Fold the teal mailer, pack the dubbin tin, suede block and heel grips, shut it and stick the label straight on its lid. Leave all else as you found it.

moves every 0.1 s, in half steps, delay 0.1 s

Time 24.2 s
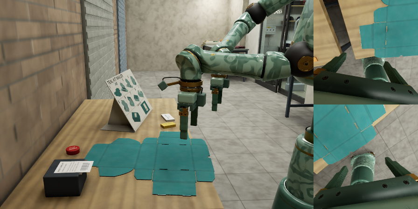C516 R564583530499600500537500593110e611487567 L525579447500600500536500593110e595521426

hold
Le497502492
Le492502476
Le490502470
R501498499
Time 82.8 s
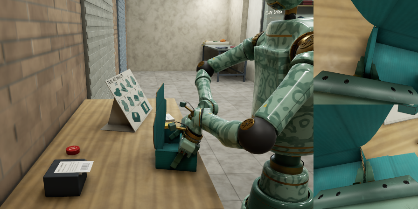C516 R516624542425566508512501599002e564555601 L515628482453588507516501599010e564568411

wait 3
L500524497
L500526497
L500528497
L500528497
L499528499
L499530499
hold
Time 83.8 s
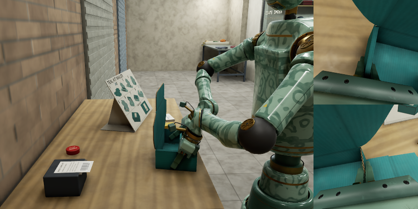C516 R516624542425566508512501599002e564555601 L515629482453588507516501599010e564568411

hold
L499528499
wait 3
L499530499
hold
hold
L499528499499500501497
hold
L499526496496500501500
hold
hold
L499526496494498503500
hold
L499528496493498502500
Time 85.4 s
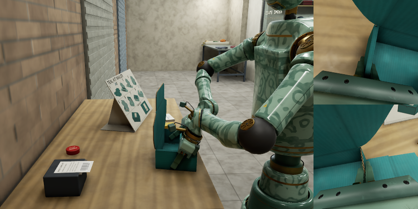C516 R516624542425566508512501599002e564555601 L515629482454588506516501599010e564568411

hold
L497526494
L498528493492498503500
hold
hold
L498526493492498503500
hold
L498528493
hold
hold
L498528493492498503503
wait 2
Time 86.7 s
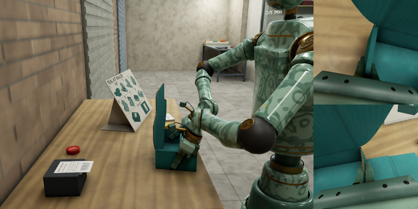C516 R516624542425566508512501599002e564555601 L515629482454588506516502599013e564568412

L497528497497498503500
L497528500501498504500
L497530500501498504500
L496530499501498504500
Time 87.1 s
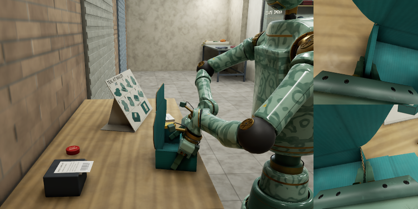C516 R516624542425566508512501599002e564555601 L516629482455589506517502599013e564568412

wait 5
L494530497
hold
hold
hold
L494506497
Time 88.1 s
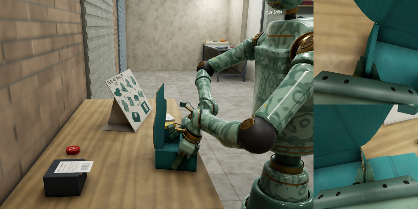C516 R516624542425566508512501599002e564555601 L516629482456590507517500599013e564568412

L496488499499498507495
L494486500
hold
L497496500
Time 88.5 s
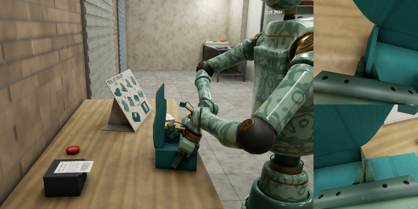C516 R516624542425566508513502599002e564555602 L516628482455589506516501599009e564568411

L497498500501498504497
hold
hold
L497504500
L497518500
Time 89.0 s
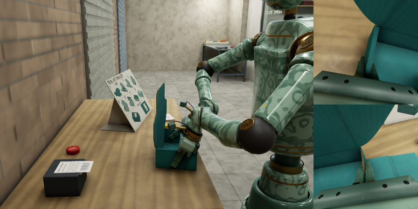C516 R516624542425565508512502599002e564555602 L516627482454589506516501599009e564568411

L497524500
L499524499
L499526499
L499528499499498501506
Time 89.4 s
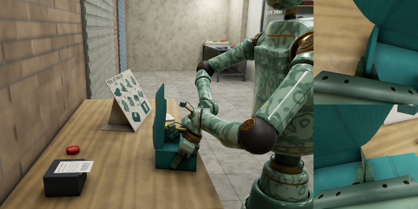C516 R516624542425566509513501599002e564555601 L515628482454589507516501599009e564569411

L499530499
hold
L499528499
L499530499
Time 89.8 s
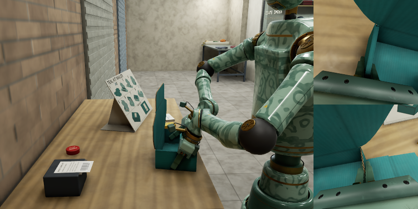C516 R516624542425566509513501599002e564555601 L515629482454589507516501599009e564569412

hold
hold
hold
hold
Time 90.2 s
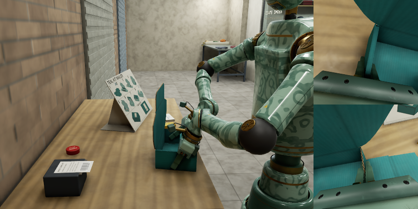C516 R516624542425566509513501599002e564555601 L515629482454589507516501599009e564569412

R500506500 L497512500500498503490
R503504500500500506518 L497496500
L497492500
hold
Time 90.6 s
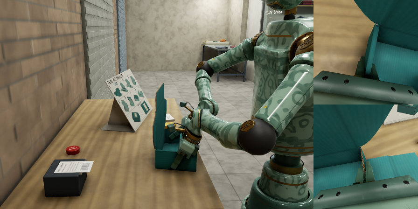C516 R516624542425566509513501599006e564555601 L515629482455589507516501599009e564569411

R503506500500500503500 L499498499
R504500501
R509464503
R513424504497500500495e502468530
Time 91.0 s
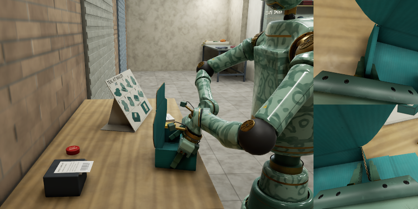C516 R516623542425565508513502599020e564555602 L515628482454588507517501599009e564569411

R520416522483496489500e513438565
R528436543468492478489e541420598
R534468566463490472500
R538496581461490471491
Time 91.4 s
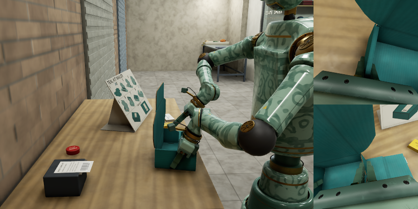C516 R521608547430572497510514599009e569543616 L515628482453588506515501599009e564569411

R540510588458490471500
R538514584460490472500
R528516569467490477500
R519516552473492482500e539464521 L501500499503500500500
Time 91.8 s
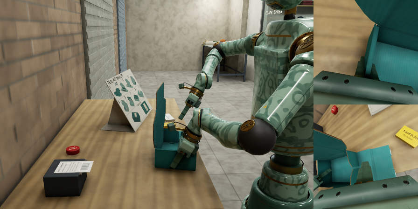C516 R530609566450580467508542590000e595529637 L515628482453588506515501599009e564569411

R516518544477494483500 L500500497506500500500
R515518542480496486500 L499498499506500500500
R509516537486498489500e493474499
R506516531490498493500 L503500500504500499500
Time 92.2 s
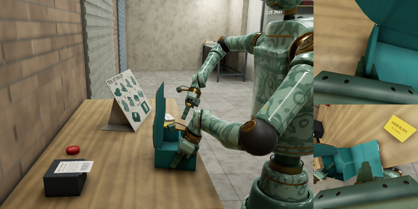C516 R533612575459578453510555583000e597523638 L515628482454588508515499599009e565569410

R506518525490496493500 L501500499
R509518522489496492500 L501498499503500500500
R512516522489496492500 L500498500504500501500
R509516522490498493500 L500500500506500500500
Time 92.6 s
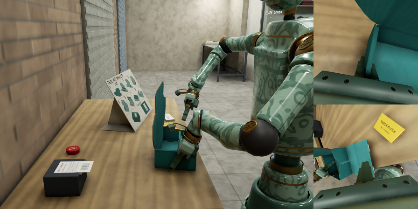C516 R535616581465576446512561578000e601527639 L515628482454588510515497599009e565569409

R506536517493498496500 L500500500507500498500
R504562510 L501498499507500498500
R500550489 L501498499506500500500
R492518468
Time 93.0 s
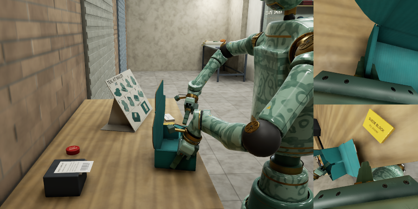C516 R536625585469575441513565575000e601534638 L515628481455588514515492599009e566568408

R488500461
R488494463 L500500500
R492480470 L501500501497500500500
R493460479e497476503 L501500501490500502500
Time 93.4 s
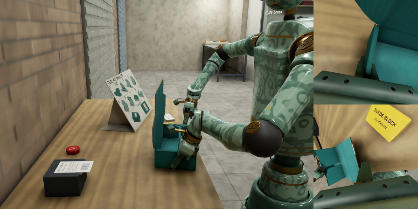C516 R534627577468575441513565575000e595535636 L515628481454588515515491598009e566568407

R491442472e497472503 L503498506490502502500
R489430459e497470503 L503498506490502502500
R486426445e492474500 L501500504492502500500
R483430437e479476493
